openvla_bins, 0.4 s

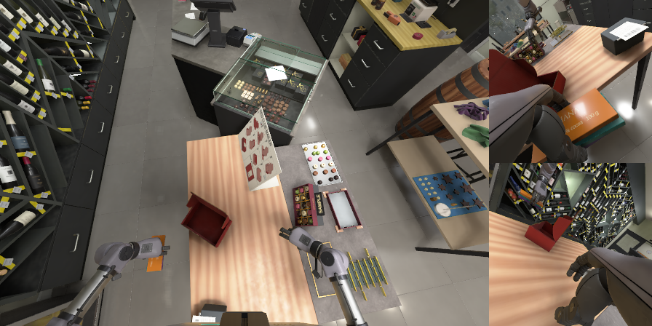R 209 361 785, -20 28 94, -78 -62 1, 56, tips 15 11 125, 24 82 125, 5 83 125, -11 40 66, -27 38 59. L -410 419 773, -17 44 88, -98 3 -20, 53, tips 15 -7 124, 23 -75 125, 5 -75 125, -12 -43 55, -28 -40 51. Base. Head 0 66. Camera 1886, 0 -41 -91

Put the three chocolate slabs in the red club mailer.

128 128 128 128 128 128 150 128 128 128 128 128 128 128 128 128 128 128 128 128 128 128 139 116 102 135 114 75 101 128 128 128 128 128 128 128 128 128 128 128 128 128 128 128 128 128 128 128 128
